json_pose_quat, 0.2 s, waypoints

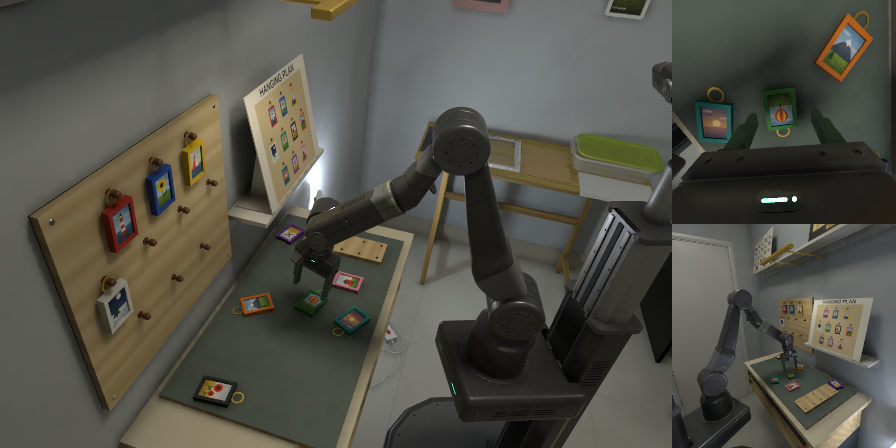R 515 -172 80, 13 0 -99, 79 -60 10, 77. Base. Camera 574 741 953, -10 -80 -59, -100 8 6
{"arm": {"position": [0.515, -0.172, 0.080], "rotation": [0.028, 0.894, 0.444, 0.059], "gripper": 0.077}, "base": [0.000, 0.000, 0.000]}

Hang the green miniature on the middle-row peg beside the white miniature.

{"arm": {"position": [0.503, -0.187, 0.048], "rotation": [0.001, 0.893, 0.450, 0.002]}}
